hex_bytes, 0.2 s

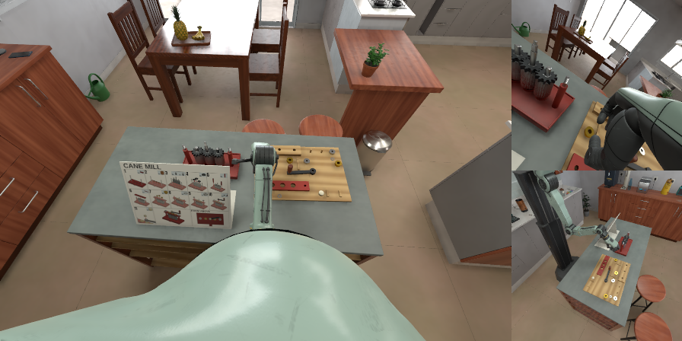R 1 765 551, -6 100 3, 5 -3 100, 14, tips 22 33 129, 23 80 130, 8 52 89, -14 49 80. Base. Head 11 56. Camera 906, 0 83 56, 100 0 0

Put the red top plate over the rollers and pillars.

5DF77B8EB7F87F17DEE03800800800800800800800800800800800800800800800800800
